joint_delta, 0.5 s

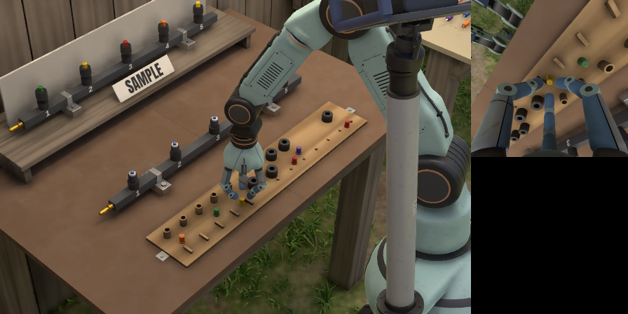R joints -17 20 122 -6 29 10, 365 121 852, 0 0 -100, 98 21 0, 24, tips 0 -20 147, 17 10 147, -17 10 147. Torso joints 236. Base. Camera -495 1148 2109, 49 -57 -65, -75 -66 2

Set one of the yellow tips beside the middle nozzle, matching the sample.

R500532501493467507499t500500500i500500500m500500500 B500500500
